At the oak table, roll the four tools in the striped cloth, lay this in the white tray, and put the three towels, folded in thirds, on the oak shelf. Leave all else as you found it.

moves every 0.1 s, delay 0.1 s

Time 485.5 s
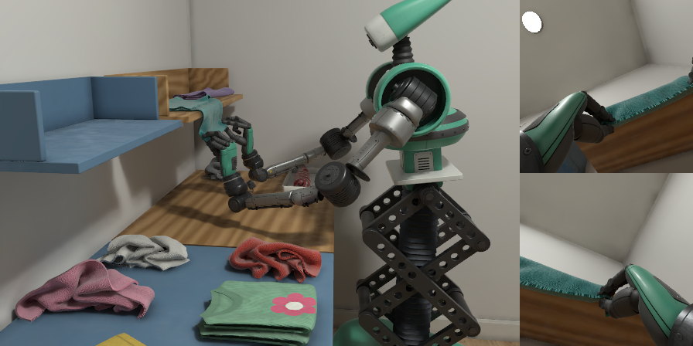C514 R470561666414450490550413506000t514538625i524549625m507550626r490541559l479540553e571585704 L460562617421450535454587520000t515460625i525450626m505451624r490460559l479460554e550585557

R500498500r500501498 L500498500l500499498
R500498500r500501498l500501499 L500498500t505463481
R500498500 Lr499499499l500499499
Rr499501499
Lr500498499
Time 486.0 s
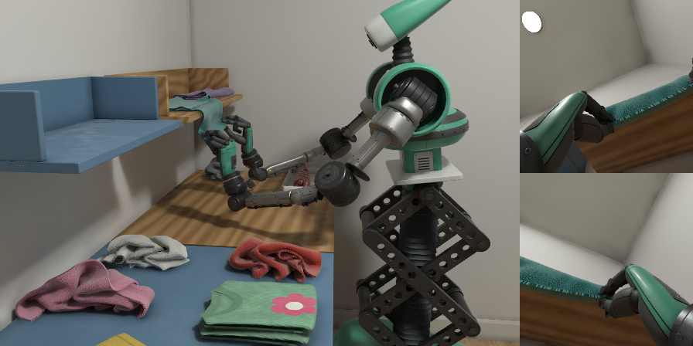C514 R470560665414450490550413506000t514538625i524549625m507550626r490542556l478542551e571585704 L460562617421450535454587520000t515460625i525450626m506451625r490459556l478458551e550585557

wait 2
R502498500500500499500 L502497500500500499500
R504496500500500497500 L504494500499500497500
R507491500501500494500 L508489498498500495500
R510487500501499492500 L512484497497500493500
R513484499501499490500 L515481497496500490500
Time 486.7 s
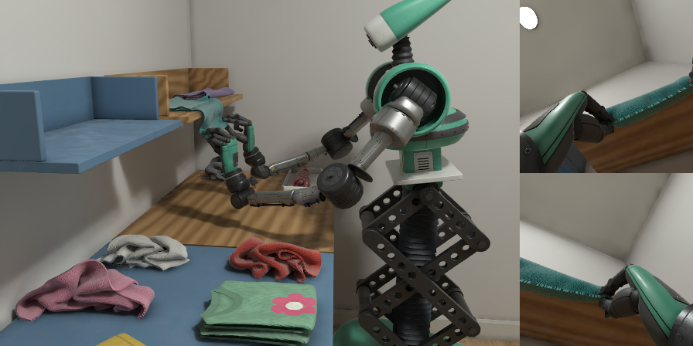C514 R470559665412453490547412506000t514538625i524549625m507550626r490542556l478542551e574586708 L461560617419453536457588519000t515460625i526450626m506451625r490457556l478458551e552586552

R515483498501499488500 L516479497495501489500e520501469
R514481498502499488500 L516478497495501489500
R512481499502499487500 L514478498495500489500
R510480500502500486500e520503512 L511478498494500487500
R508479499502500485500 L508477498494500486500
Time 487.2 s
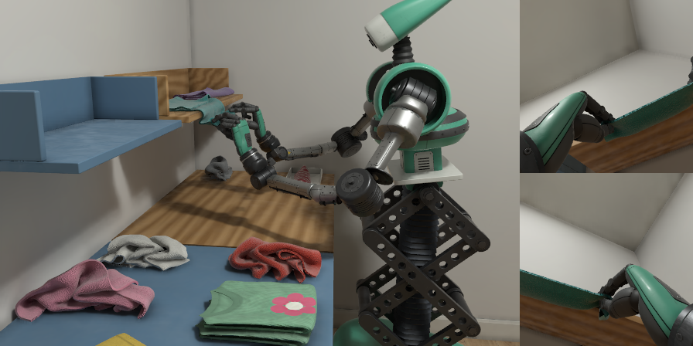C514 R477550665404474488526403504000t514538625i524549625m507550626r490542556l478542551e585586719 L469549616412474540476597511000t515460625i526450626m506451625r490457556l478458551e562586537

R507478499502500484500 L506477499494500486500
R505478500502500484500 L505478499493500486500
R503478500502500484500 L503478499493500486500
R501478500502500485500 L501478500494500486500
R497479500502500485500 L497478501494500486500m498516490
